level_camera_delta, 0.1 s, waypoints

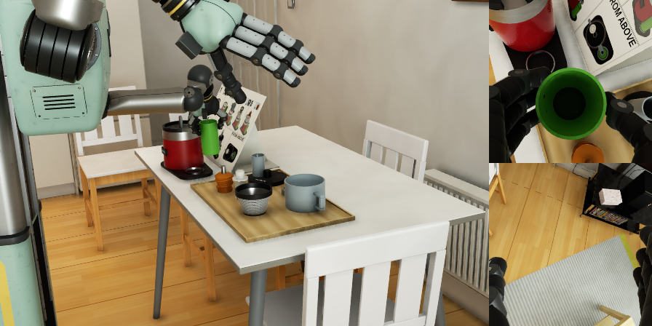R 22 150 877, 66 74 12, 56 -38 -74, 126, tips 0 -75 145, 23 74 147, 0 74 147, -23 74 147. L -143 479 1981, 1 79 61, 100 -1 -1, 53, tips 0 37 145, 23 -27 146, 0 -34 147, -23 -31 147. Base. Camera 680, -1 30 96, 100 5 0

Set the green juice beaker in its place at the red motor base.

R501500501500500500500 L450550570501488500485t500488498i500502499m500511499r500509498 B500500499
